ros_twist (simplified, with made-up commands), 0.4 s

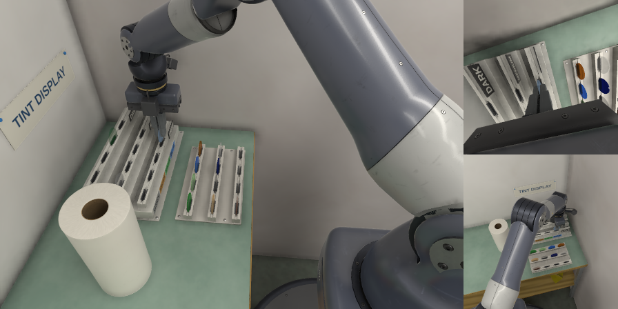R 508 -373 73, -1 1 -100, -100 1 1, 2. Base. Camera 317 182 563, 2 -71 -71, -100 -6 3

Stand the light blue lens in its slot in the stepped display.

twist: {linear: {x: 0.002, y: -0.001, z: -0.009}, angular: {x: 0.00, y: 0.00, z: 0.00}}
gripper: {position: 0.000}
cmd_vel: {linear: {x: 0.000, y: 0.000}, angular: {z: 0.000}}
